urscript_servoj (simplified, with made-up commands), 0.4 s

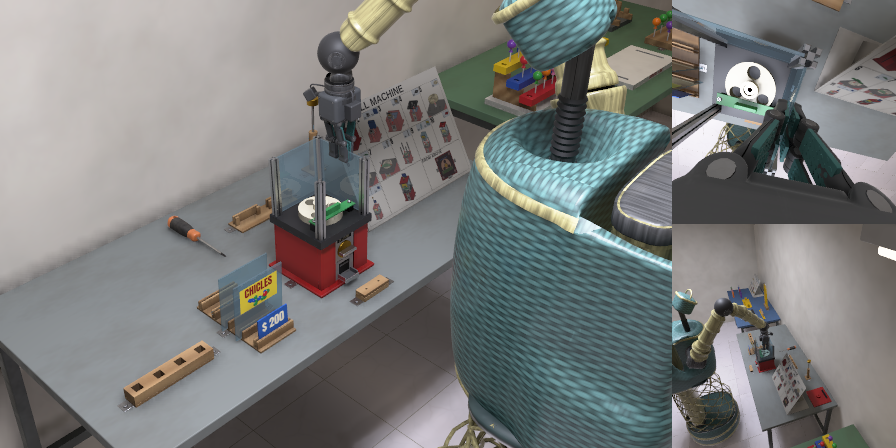R joints 153 13 18 118 -31 -44 38, 630 -154 277, -1 -2 -100, -7 -100 2, 2. Torso joints 596. Base. Camera -442 1126 1191, 54 -64 -55, -76 -65 0
servoj([2.6645, 0.2267, 0.3200, 2.0627, -0.5352, -0.7655, 0.6715])
rq_move(249)
set_torso([0.596])
set_base([0.000, 0.000, 0.0000])

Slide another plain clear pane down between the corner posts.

servoj([2.6990, 0.2338, 0.3275, 2.0543, -0.5195, -0.8003, 0.6597])
rq_move(142)
set_base([0.000, 0.000, 0.0002])
